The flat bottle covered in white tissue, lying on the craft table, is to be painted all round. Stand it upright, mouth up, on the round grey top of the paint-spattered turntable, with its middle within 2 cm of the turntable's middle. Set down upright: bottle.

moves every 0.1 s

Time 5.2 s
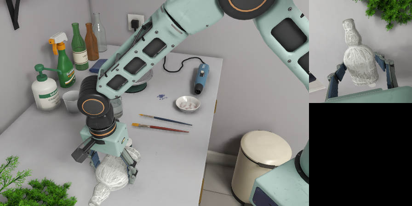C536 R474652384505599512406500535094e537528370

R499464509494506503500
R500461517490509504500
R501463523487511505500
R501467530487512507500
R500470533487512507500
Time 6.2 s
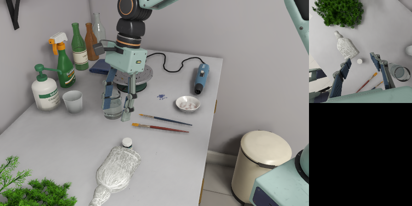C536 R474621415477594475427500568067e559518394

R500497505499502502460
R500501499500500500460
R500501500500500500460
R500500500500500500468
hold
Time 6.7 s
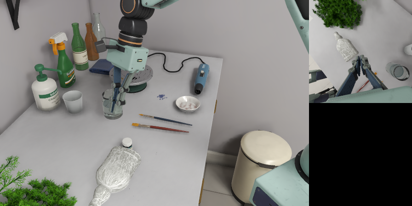C536 R474621415476594475427500569000e560518395

R500500500
hold
R500501496501499499540
R499503490502498498540
R499505482505496496540
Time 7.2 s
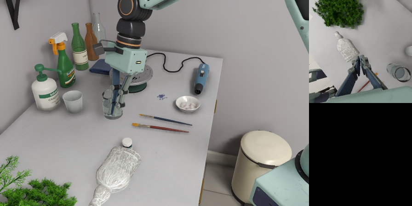C536 R474622413479595476426500567010e559518394

R499507475508493493540
R498506469511491491540
R497506466512490490540
R497506465513490491540
R497507464514489491540
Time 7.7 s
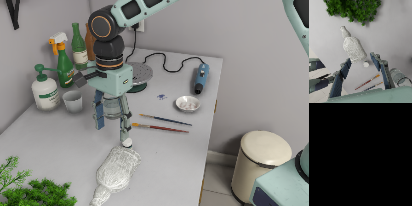C536 R473625395497600495415500553080e552518382

R498509464514489491540
R497511466514490492540
R498514471514491493536
R499516477512491495500
R500517486509493496500
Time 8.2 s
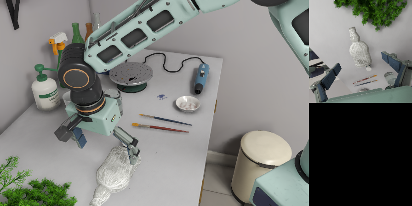C536 R472632380508598520407500537138e543522366

R500516495506496498500
R500512498503498499500
hold
hold
hold
R501509502
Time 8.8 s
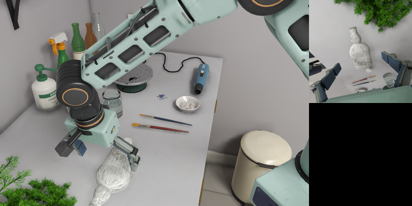C536 R472636379509597524406500535138e541524363

R502519504
R504530508
R504536509
R504535509
R503527507
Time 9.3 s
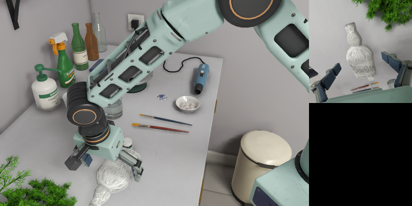C536 R474651383509597524406500535138e535529364

R502517504
R501512502
R500506501
hold
hold
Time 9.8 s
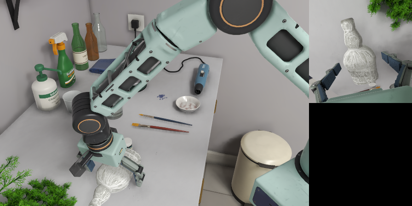C536 R474657384509597524406500535138e533532365

R500499500499500500460
R500500500499500500460
R500500500500500500460
R500500500500500500460
R500500500500500500460
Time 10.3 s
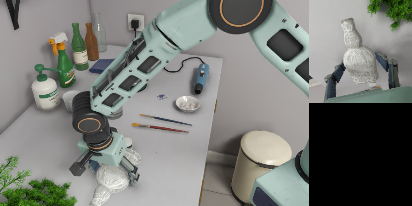C536 R474657384509597523406500535096e533532365

R500500500500500500460
R500500500500500500460
R500500500500500500490
R500500500500500500490
R500500500500500500490
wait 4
R500493500
R500484501
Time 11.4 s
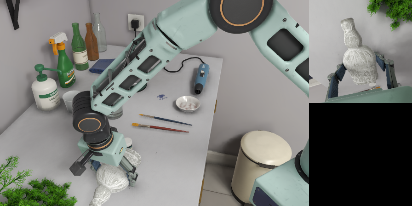C536 R474656384509597523406500535092e534531365

R500472504498503501500
R500464509495506502500
R499460517491509504500
R500461523488511505500
R500465529487512507500
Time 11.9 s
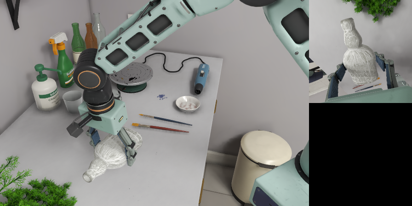C536 R474639391506599510411500546092e543523373

R500468533487513508500
R501471537488513508500
R501474539489512508500
R501477540489512509500
R501478542489512510500e519498529
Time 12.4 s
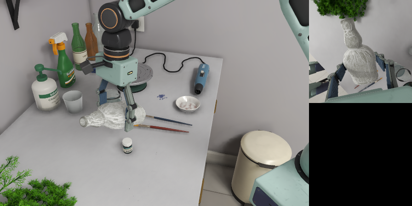C536 R474624410490599488424500565092e554518388

R501481542490512510500e518500528
R501482543491513511500
R501484543491512511500
R501484544491512512500
R501486544492512512500
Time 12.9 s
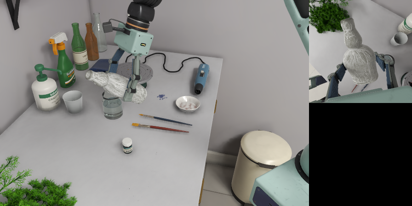C536 R475615433466591474441501580092e563520402

R501487546493513512500
R501489546493513513500
R501490546494513513500
R502491546494512513500
R501492545495512514500
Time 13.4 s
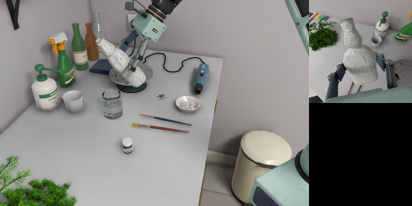C536 R475609458440576474461500592092e571525416

R502495547496513514500
R502496546496513514500
R501497547496513514500
R502500548497513515500
R502502547498512515500
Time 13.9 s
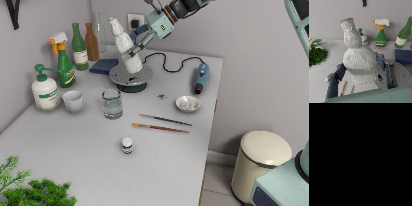C536 R475608484418555486483500599092e579534429

R502505545499512514500
R501509544500513514500
R501513541500512514500
R502518535500510512500
R501520525501508510500
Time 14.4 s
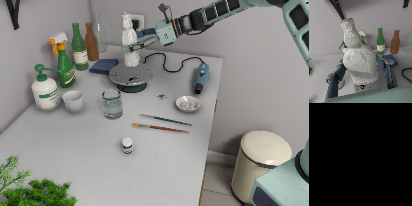C536 R476614507405532504504500600092e587550441

R500518513501505506500
R500515505500503502500
R499508500
hold
hold
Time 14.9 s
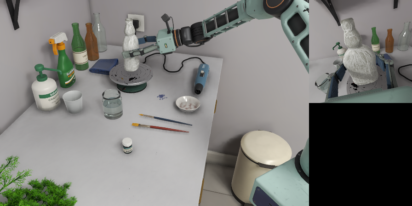C536 R476620511404527509509500600092e589557445

hold
hold
R500498499
hold
R500498499
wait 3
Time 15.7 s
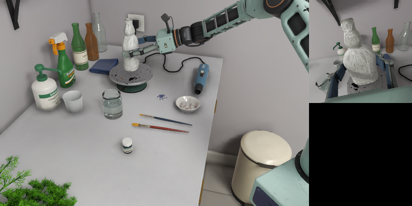C536 R476620510404527509509500600092e589557444

R499503500500500501500
R498508500501500502500
R498512500
R499512500500500502500
R500509500500500501500
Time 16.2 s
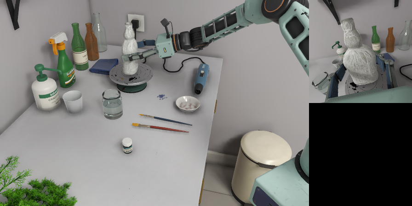C536 R475625510403524509509500600092e589562446

R501507500
R501504500
R501504500
hold
hold
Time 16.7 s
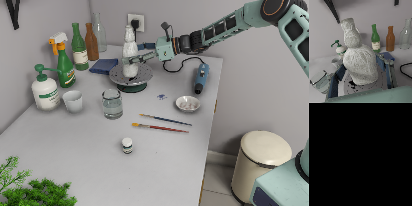C536 R475627511403524509509499600092e589563447

R500503500500500500524
hold
hold
hold
hold
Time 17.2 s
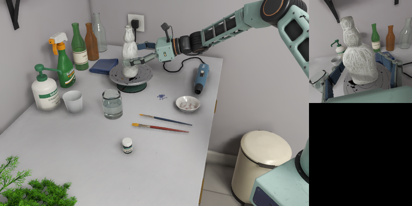C536 R475628511403524509509499600117e589564447

hold
R505498500500500500521
R514496499
R527490498
R539485495
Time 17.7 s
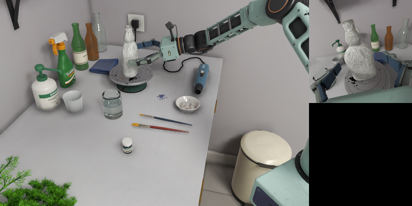C536 R481626510403524509509499600138e593560446

R546478495
R547474496
R539475496499499500500
R528480497
R516488498
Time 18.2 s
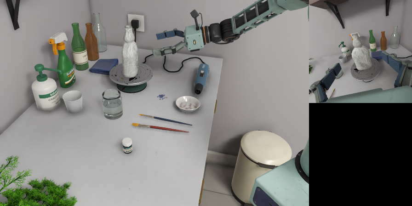C536 R502614508403524509510499600138e606547441

R506495499
hold
hold
R500500500
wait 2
R500500501
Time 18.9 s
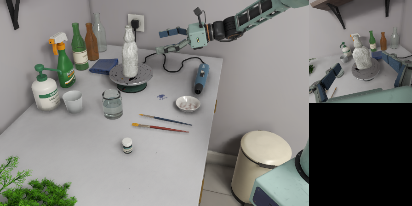C536 R504613508403524509509500600138e607546440

hold
R500500501
hold
hold
hold
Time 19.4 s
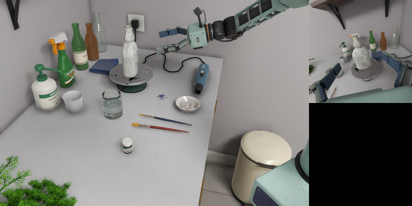C536 R504613508403524509509500600138e607546440

hold
hold
hold
hold
hold
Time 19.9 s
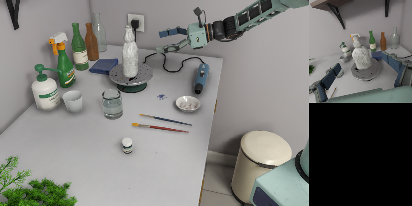C536 R504613508403524509509500600138e607546440

done
